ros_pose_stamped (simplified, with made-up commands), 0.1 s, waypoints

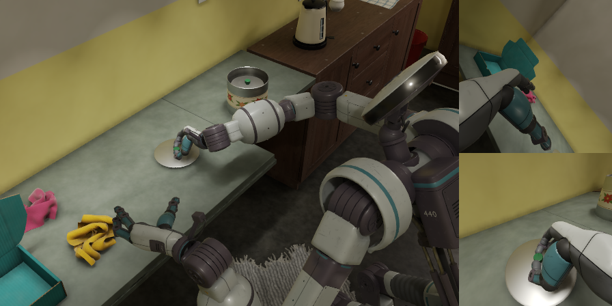R 872 289 11, 38 51 -78, 82 -57 2, 5, tips 25 39 132, 27 76 133, 9 54 84. L 412 648 313, 88 -43 -20, -43 -90 6, 119, tips 21 13 152, 30 -130 154, 6 -130 154. Base. Camera -382 1009 1205, 60 -47 -64, -62 -79 0
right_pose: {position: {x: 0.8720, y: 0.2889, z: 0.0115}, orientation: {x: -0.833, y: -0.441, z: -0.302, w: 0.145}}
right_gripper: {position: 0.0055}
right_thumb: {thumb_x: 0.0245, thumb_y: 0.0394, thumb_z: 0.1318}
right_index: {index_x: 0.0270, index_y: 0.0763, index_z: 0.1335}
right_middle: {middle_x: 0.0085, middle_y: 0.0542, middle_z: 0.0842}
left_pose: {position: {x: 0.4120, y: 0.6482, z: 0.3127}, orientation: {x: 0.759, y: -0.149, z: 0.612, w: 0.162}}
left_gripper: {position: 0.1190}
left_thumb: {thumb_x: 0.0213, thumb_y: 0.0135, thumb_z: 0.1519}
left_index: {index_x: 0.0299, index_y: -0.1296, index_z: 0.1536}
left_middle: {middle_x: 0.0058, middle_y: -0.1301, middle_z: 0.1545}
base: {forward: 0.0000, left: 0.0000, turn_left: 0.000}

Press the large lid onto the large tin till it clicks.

right_pose: {position: {x: 0.8720, y: 0.2890, z: 0.0361}, orientation: {x: -0.834, y: -0.440, z: -0.301, w: 0.145}}
right_gripper: {position: 0.0000}
right_thumb: {thumb_x: 0.0256, thumb_y: 0.0515, thumb_z: 0.1276}
right_index: {index_x: 0.0290, index_y: 0.0636, index_z: 0.1291}
right_middle: {middle_x: 0.0085, middle_y: 0.0552, middle_z: 0.0785}
left_pose: {position: {x: 0.4121, y: 0.6481, z: 0.3127}, orientation: {x: 0.759, y: -0.149, z: 0.612, w: 0.162}}
base: {forward: -0.0007, left: 0.0002, turn_left: 0.000}
